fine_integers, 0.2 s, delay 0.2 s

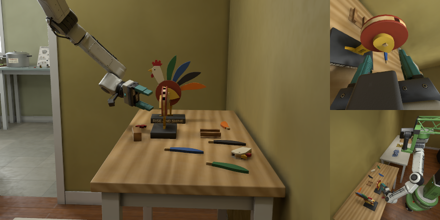R 615 373 935, 82 -52 -23, 0 -41 91, 63. Base. Camera 767 -1060 1175, -6 98 -19, 100 6 0
61496,37346,93485,18109,6161,9555,6335,0,0,0

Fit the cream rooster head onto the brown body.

61269,37421,93515,18107,6144,9544,6334,23,-1,0
